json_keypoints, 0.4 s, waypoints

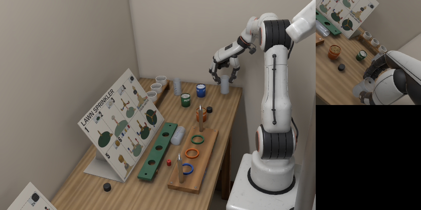R 359 -472 123, 0 -2 -100, 98 20 0, 34, tips 22 40 176, 34 95 178, 9 95 178, -14 58 85, -30 57 77. Base. Camera -20 1006 1046, 37 -73 -57, -91 -39 -9
{"arm": {"points": [358.4, -469.8, 242.6, 332.2, -477.3, 122.7, 385.2, -466.7, 122.6], "thumb": [21.6, 39.5, 176.4], "index": [33.7, 94.6, 177.8], "middle": [9.3, 94.9, 177.8], "ring": [-14.0, 57.9, 84.9], "little": [-30.0, 57.2, 76.5]}, "base": [0.0, 0.0, 0.000]}

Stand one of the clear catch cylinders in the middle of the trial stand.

{"arm": {"points": [360.2, -391.2, 308.4, 341.7, -400.2, 188.5, 378.4, -385.2, 188.3], "thumb": [22.4, 53.6, 173.0], "index": [32.7, 87.0, 176.0], "middle": [9.0, 87.9, 175.2], "ring": [-14.0, 59.3, 80.0], "little": [-30.0, 58.2, 73.5]}}
